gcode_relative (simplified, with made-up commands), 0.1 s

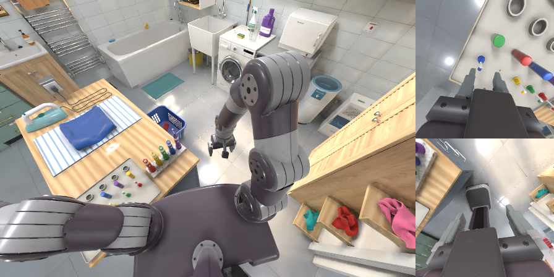R 318 -144 272, 0 0 -100, 0 -100 0, 94. L 145 584 102, 0 -1 -100, 85 -53 1, 42. Base. Camera 9 -11 893, 53 -11 -84, -21 -98 0

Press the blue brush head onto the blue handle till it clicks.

T2 G91 G1 X-1.0 Y0.9 Z-0.3
